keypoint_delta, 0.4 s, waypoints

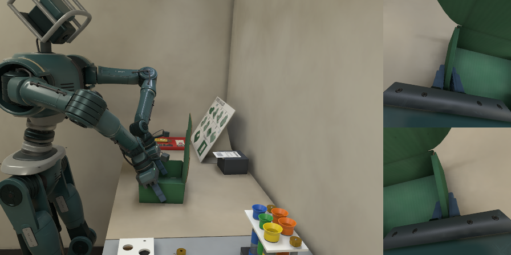R -78 529 1068, 49 87 1, 3 -1 -100, 9. L -90 519 1290, 51 86 1, 4 -1 -100, 14. Base. Camera 1403, 1 24 97, 100 -5 0

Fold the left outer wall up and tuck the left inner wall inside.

R498511500508496489507496507 L502504505498502508499501491 B500500500
